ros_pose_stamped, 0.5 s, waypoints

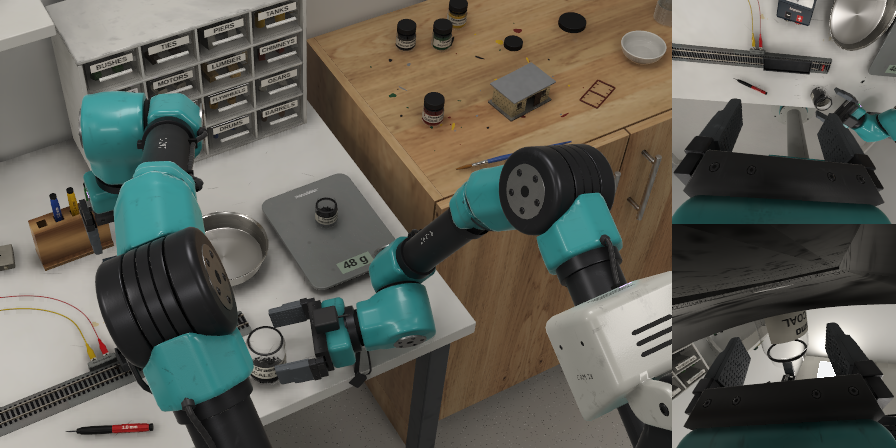R 609 73 62, 25 95 -21, -97 26 1, 94. L 710 247 293, 0 0 -100, 0 -100 0, 94. Camera -318 391 1437, 61 -26 -75, -38 -92 1
right_pose: {position: {x: 0.6094, y: 0.0734, z: 0.0618}, orientation: {x: -0.471, y: 0.617, z: 0.386, w: 0.499}}
right_gripper: {position: 0.0936}
left_pose: {position: {x: 0.7097, y: 0.2468, z: 0.2930}, orientation: {x: 1.000, y: 0.000, z: 0.000, w: 0.000}}
left_gripper: {position: 0.0940}

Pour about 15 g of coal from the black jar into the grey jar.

right_pose: {position: {x: 0.5912, y: 0.0053, z: 0.1301}, orientation: {x: -0.471, y: 0.618, z: 0.386, w: 0.497}}
left_pose: {position: {x: 0.7097, y: 0.2466, z: 0.2931}, orientation: {x: 1.000, y: 0.000, z: 0.000, w: 0.000}}
